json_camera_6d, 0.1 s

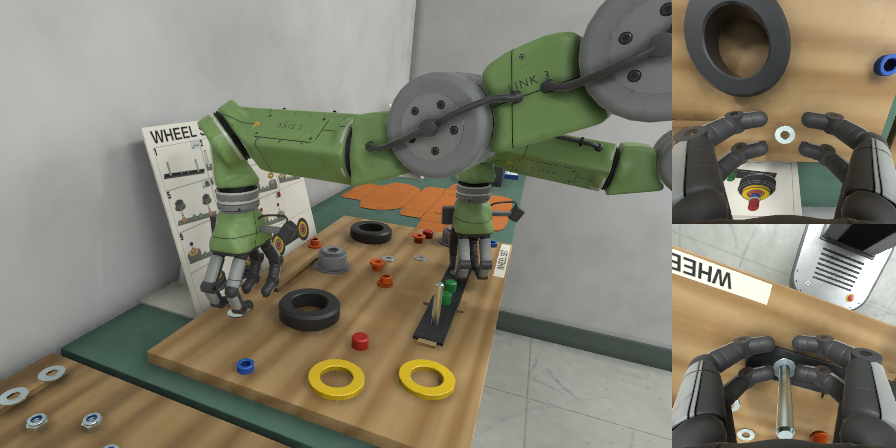R 249 97 862, 2 95 32, -7 32 -94, 16, tips 18 -16 130, 18 16 130, -18 19 131, -18 -19 131. L -135 120 693, 3 95 30, -40 28 -87, 33, tips 18 24 131, 18 -24 130, -18 -25 131, -18 24 131. Base. Camera 387, 4 -94 -33
{"right": {"position": [0.249, 0.097, 0.862], "rotation": [0.997, -0.001, -0.073, -0.069, 0.321, -0.945], "gripper": 0.016, "thumb": [0.018, -0.016, 0.130], "index": [0.018, 0.016, 0.130], "middle": [-0.018, 0.019, 0.131], "ring": [-0.018, -0.019, 0.131]}, "left": {"position": [-0.135, 0.120, 0.693], "rotation": [0.915, 0.098, -0.392, -0.403, 0.284, -0.870], "gripper": 0.033, "thumb": [0.018, 0.024, 0.131], "index": [0.018, -0.024, 0.130], "middle": [-0.018, -0.025, 0.131], "ring": [-0.018, 0.024, 0.131]}, "base": [0.000, 0.000, 0.000]}

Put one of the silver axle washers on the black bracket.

{"right": {"position": [0.249, 0.097, 0.862], "rotation": [0.997, -0.002, -0.074, -0.069, 0.320, -0.945], "gripper": 0.016, "thumb": [0.018, -0.016, 0.130], "index": [0.018, 0.016, 0.130], "middle": [-0.018, -0.006, 0.115], "ring": [-0.018, 0.005, 0.116]}, "left": {"position": [-0.135, 0.123, 0.693], "rotation": [0.915, 0.098, -0.392, -0.403, 0.283, -0.870], "gripper": 0.032, "thumb": [0.018, 0.024, 0.131], "index": [0.018, -0.024, 0.130], "middle": [-0.018, -0.025, 0.131], "ring": [-0.018, 0.025, 0.131]}, "base": [0.000, 0.000, 0.000]}
